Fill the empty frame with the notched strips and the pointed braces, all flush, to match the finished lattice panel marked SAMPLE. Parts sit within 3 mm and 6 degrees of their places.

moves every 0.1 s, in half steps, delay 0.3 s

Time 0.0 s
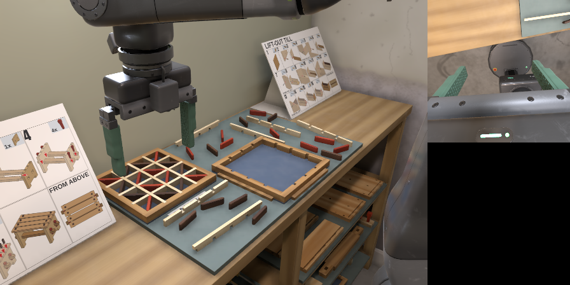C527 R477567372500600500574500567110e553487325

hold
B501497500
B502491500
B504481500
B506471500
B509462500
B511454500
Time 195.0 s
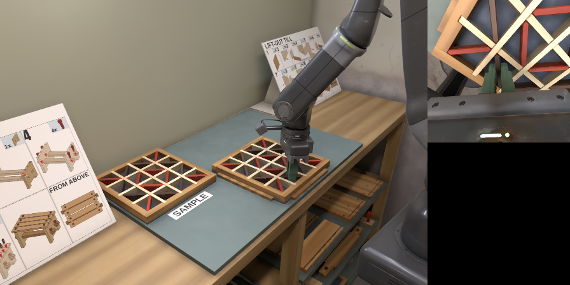C527 R549637465500600500494500600007e577498430

R500468500
R500442500
R503420501
R504408502500502500540
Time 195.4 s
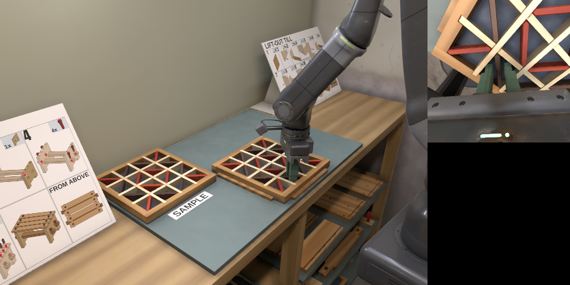C527 R549637465500600500494500600018e577497429

R503400505500502500540
R503396510500500500540
R504396519500500500540
R505400527500500500540
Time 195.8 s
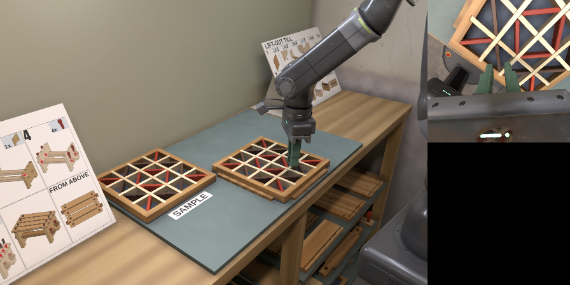C527 R549621465500600500494500600018e590492422

R507410540500500500540
R511422549499500498540
R511446557499500498540
R509470555500500500540
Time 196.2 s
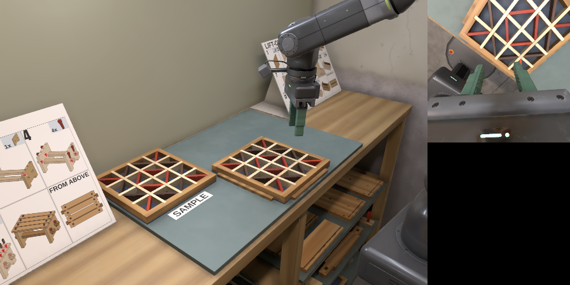C527 R549599469500600500495500600058e604488415

R510488543500500500527
R507496528
R504500514
hold
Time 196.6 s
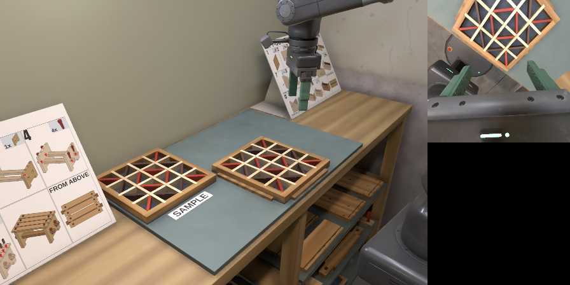C527 R551586480500600500494500600098e605488416

hold
hold
hold
hold
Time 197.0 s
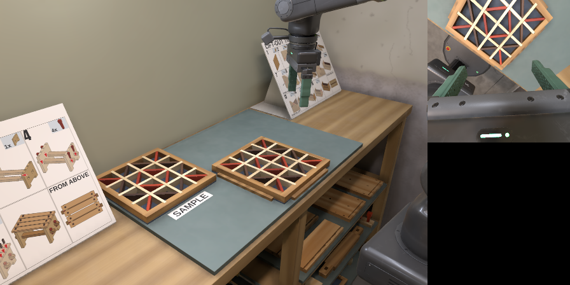C527 R552586484500600499495501600110e604489418

hold
hold
hold
hold
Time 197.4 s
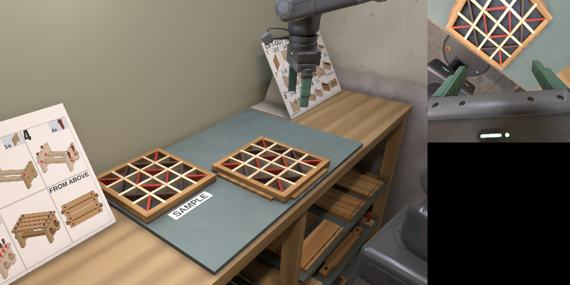C527 R552586484500600500495500600110e604489418

hold
hold
hold
hold
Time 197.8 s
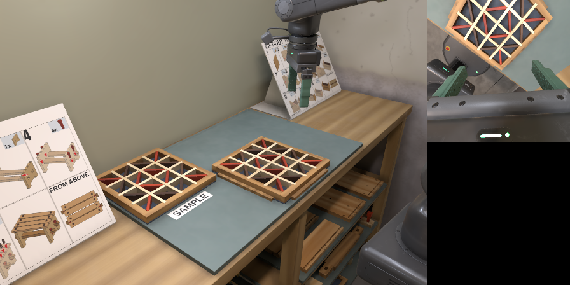C527 R552586484500600500495500600110e604489418

done
